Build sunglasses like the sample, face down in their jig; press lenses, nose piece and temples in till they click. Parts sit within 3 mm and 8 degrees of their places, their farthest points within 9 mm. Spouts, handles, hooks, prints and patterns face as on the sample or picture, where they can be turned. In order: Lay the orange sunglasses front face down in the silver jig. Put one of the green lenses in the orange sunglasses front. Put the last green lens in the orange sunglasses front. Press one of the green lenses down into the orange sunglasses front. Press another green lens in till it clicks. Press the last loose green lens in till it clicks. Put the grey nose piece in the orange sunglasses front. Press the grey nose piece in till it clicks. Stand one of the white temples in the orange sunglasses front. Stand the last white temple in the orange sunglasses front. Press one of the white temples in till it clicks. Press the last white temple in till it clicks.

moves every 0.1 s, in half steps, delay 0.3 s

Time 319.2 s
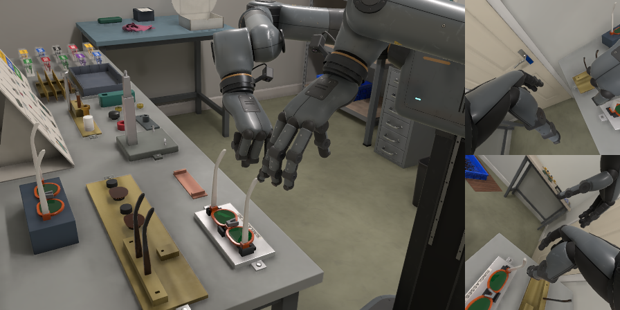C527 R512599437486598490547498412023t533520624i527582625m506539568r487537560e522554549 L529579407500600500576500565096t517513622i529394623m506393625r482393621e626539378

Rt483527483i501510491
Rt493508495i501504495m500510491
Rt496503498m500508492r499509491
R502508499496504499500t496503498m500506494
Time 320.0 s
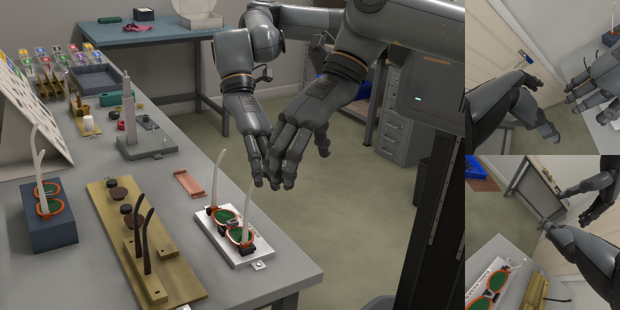C527 R512600436486598488545496411027t559603574i533640600m506652602r478643598e523555550 L529579406500600500576500565096t517513622i529394623m506393625r482393621e626539378

R510548491471522488500
R512548490471522488500
R511548488471520488500
R510544491472518490500i500499500
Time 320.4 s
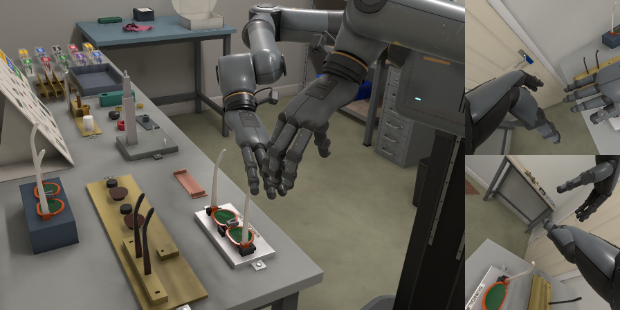C527 R514608434491596474534478408026t558604574i533639601m506653602r478644597e525558555 L529579407500600500576500565096t517513622i529394623m506393625r482393621e626539378

R510538493476516490500i500503496
R509530495483512492500
R505526496
R501524498
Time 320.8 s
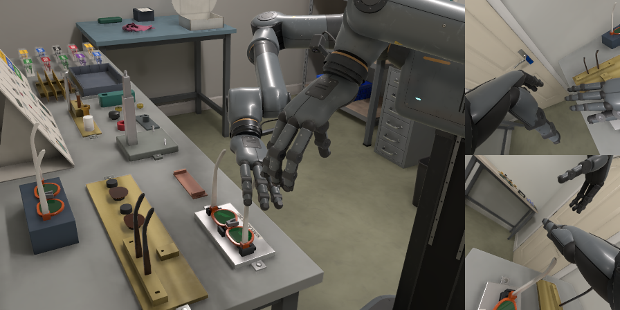C527 R516618431495588453514454412025t558604574i533638602m506653602r478644597e529569561 L529579406500600501576500565096t517513622i529394623m506393625r482393621e626539378

R499522498
R496516495i500499500
R493506490i500503496
R493508490
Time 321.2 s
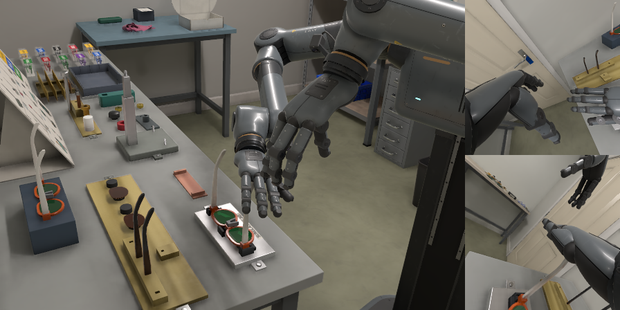C527 R517624430496586449510449414026t558604574i533640600m506653602r478644597e531576561 L529579407500600500576500565096t517513622i529394623m506393625r482393621e626539378

R494516493500500500500
R493522498
R494528500
R494530500i500499500
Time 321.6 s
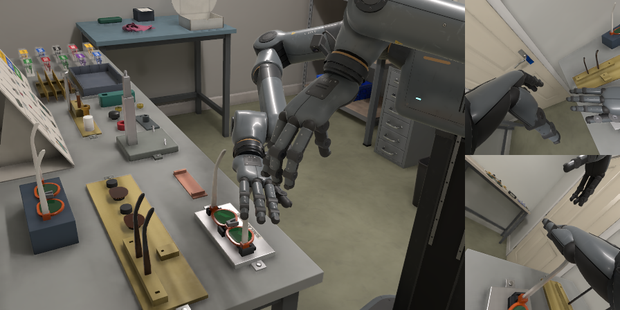C527 R516625428495586449510449414026t558604574i533640600m506653602r478644597e530577559 L529579407499600500576500565096t517513622i529394623m506393625r482393621e626539378

Ri500503496
hold
R496530501
hold
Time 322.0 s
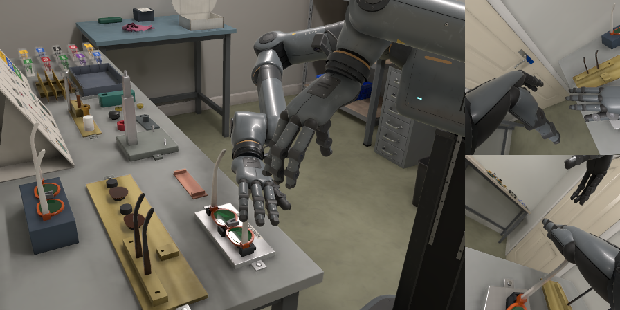C527 R515625428494586449511450414026t558604574i533638602m506653602r478644597e530577558 L530579407499600500576500565096t517513622i529394623m506393625r482393621e626539378

Ri500499500
Ri500503496
R500522500
R502510501
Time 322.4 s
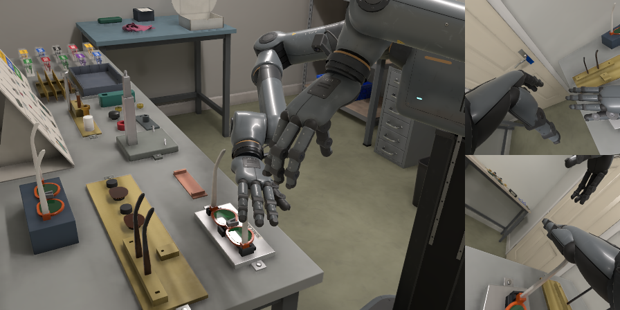C527 R515625428493586450511450414026t558604574i533640600m506653602r478644597e530577558 L530579407499600500576500565096t517513622i529394623m506393625r482393621e626539378

R504496501
R504480501i500499500
R502456506
R496432514
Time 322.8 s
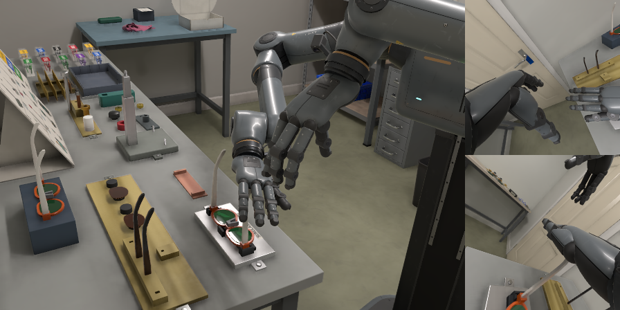C527 R515625428494586450510451414026t558604574i533640600m506653602r478644597e530577559 L529579407500600500576500565096t517513622i529394623m506393625r482393621e626539378

R490440524i501505494
R484472532e499420517
R480496537
R476502538500502500500e507454517
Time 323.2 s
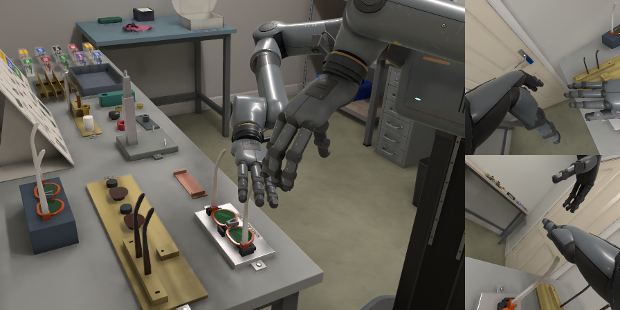C527 R515614431495586449510449414025t558604574i533637603m506653602r478644597e529566562 L529579407500600500576500565096t517513622i529394623m506393625r482393621e626539378

R480502537e516496525
R479504548
R470504567i500499500
R463510580i500503496
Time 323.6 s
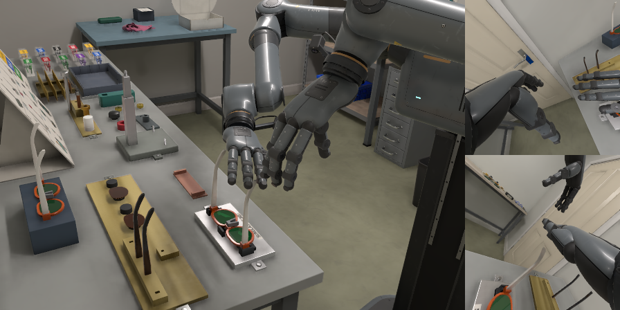C527 R510613439494586449509449414026t558604574i533640600m506653602r478644597e531557566 L529579406500600501576500565096t517513622i529394623m506393625r482393621e626539378

R463518580
R471526563
R484536532e511522509
R494538508502498499500i500499500
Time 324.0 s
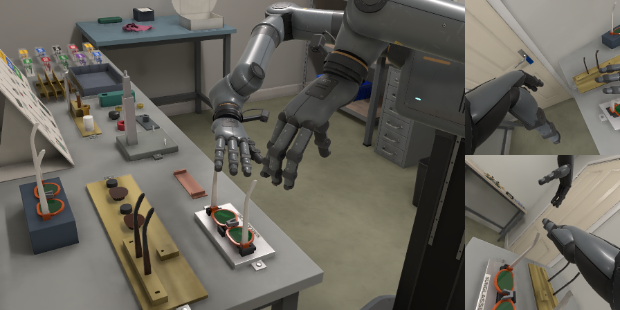C527 R503615453494585448510449415026t558604574i533639602m506653602r478644597e537560574 L529579407500600500576500565096t517513622i529394623m506393625r482393621e626539378

R500532500i500503496
R500524500
R498520501
R495514504
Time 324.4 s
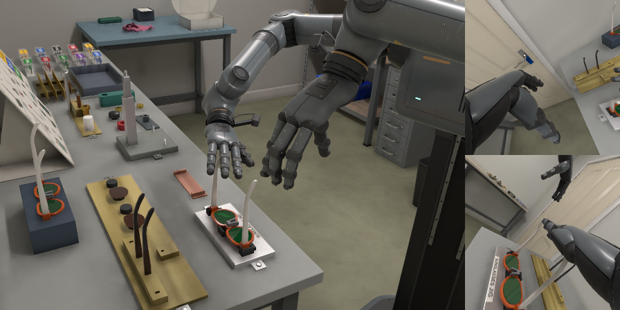C527 R500622459495586449510449414025t558604574i533638602m506653602r478644597e540566577 L529579406500600501576500565096t517513622i529394623m506393625r482393621e626539378

R492508507i500499500
R490510507i500503496
R491516505
R494522502
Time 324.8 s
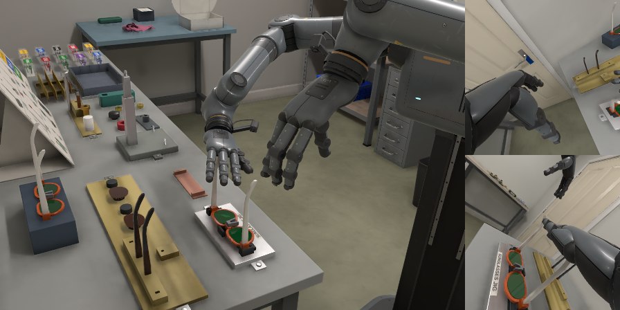C527 R499625459495586449510450414026t558604574i533640600m506653602r478644597e540568576 L529579407500600500576500565096t517513622i529394623m506393625r482393621e626539378

R494526500
R496528499
R498528499i500499500
Ri500503496
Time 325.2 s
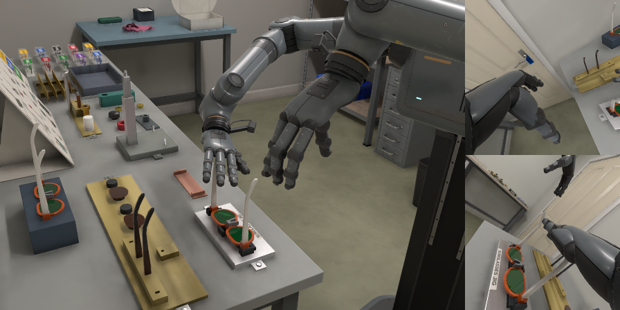C527 R498626460494586449511450414026t558604574i533640600m506653602r478644597e540570576 L529579407499600500576500565096t517513622i529394623m506393625r482393621e626539378

hold
hold
hold
R502514499i500499500
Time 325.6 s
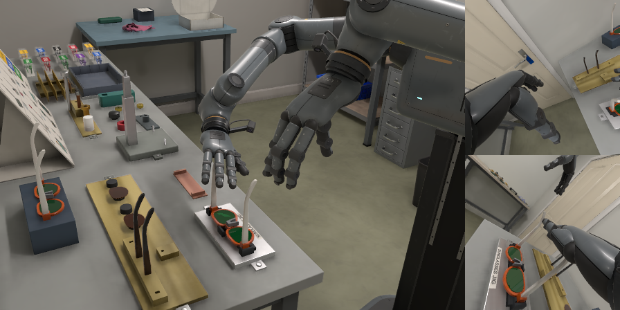C527 R497626460494587451511451413026t558604574i533639601m506653602r478644597e540569575 L530579407499600500576500565096t517513622i529394623m506393625r482393621e626539378

R504502501
R506488500i500503496
R506470498e504486507
R504444499e502466508
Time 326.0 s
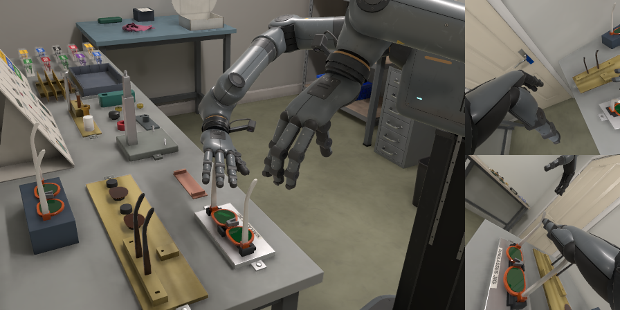C527 R498626460494587451510451413025t558604574i533638603m506653602r478644597e540568576 L529579407499600500576500565096t517513622i529394623m506393625r482393621e626539378

R504426501
R510418512e516456520 Le502500499
R518416526e532470532
R527424542499500498500e549494546
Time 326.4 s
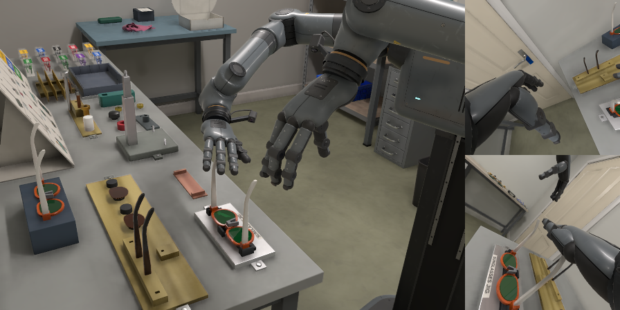C527 R499615460495586449510450414026t558604574i533640601m506653602r478644597e541561578 L529579407500600500576500565096t517513622i529394623m506393625r482393621e626539378

R534434557e562508553
R534444559e564518548
R530450552e558518539
R522464537e540512523
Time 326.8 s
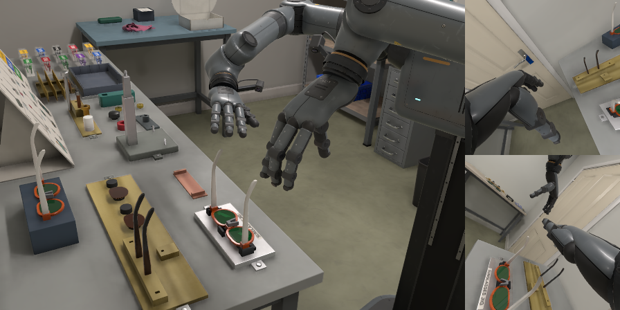C527 R504599469495586449510449414026t558604574i533640600m506653602r478644597e551559587 L529579406500600501576500565096t517513622i529394623m506393625r482393621e626539378

R513480523
R506490513
R502496506
hold
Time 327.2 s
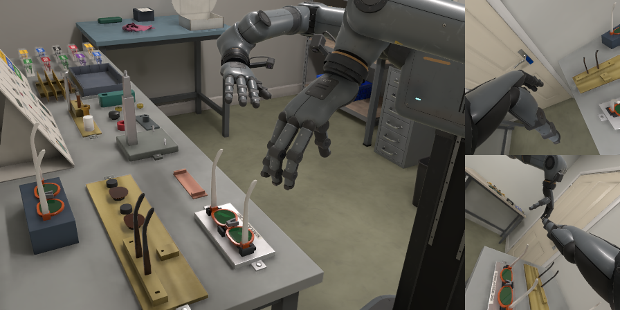C527 R509591478494586449510449414026t558604574i533640600m506653602r478644597e559561592 L529579407500600500576500565096t517513622i529394623m506393625r482393621e626539378

hold
hold
hold
hold
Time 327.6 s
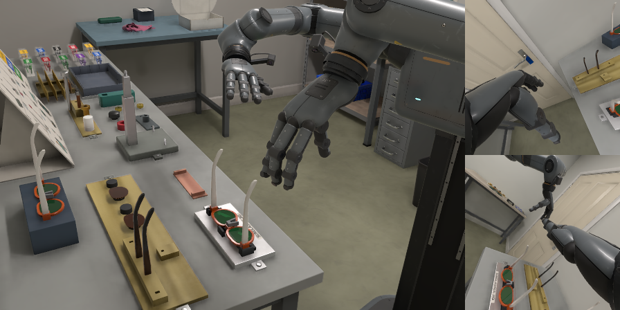C527 R509590479495586449510450414026t558604574i533640600m506653602r478644597e561562593 L529579407500600500576500565096t517513622i529394623m506393625r482393621e626539378

hold
hold
hold
hold
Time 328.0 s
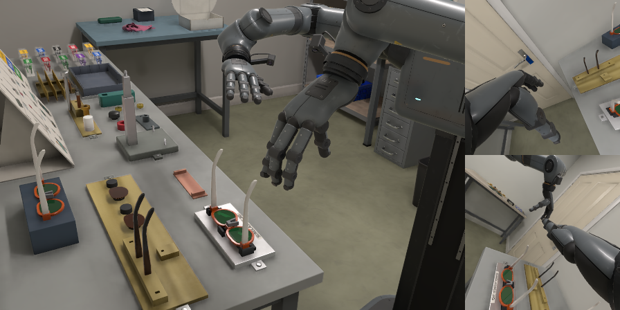C527 R509590479495586449510450414026t558604574i533640600m506653602r478644597e561562593 L529579407500600500576500565096t517513622i529394623m506393625r482393621e626539378

hold
hold
hold
hold
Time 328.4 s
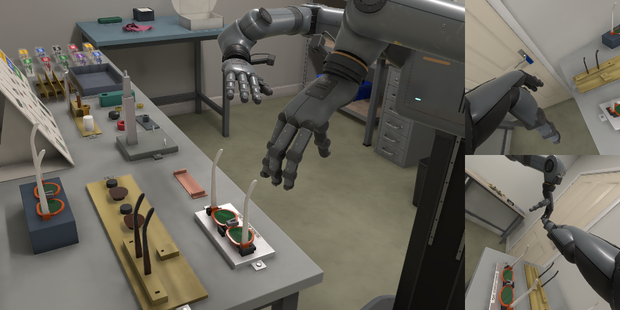C527 R509590479495586449510450414026t558604574i533640600m506653602r478644597e561562593 L529579407500600500576500565096t517513622i529394623m506393625r482393621e626539378

done
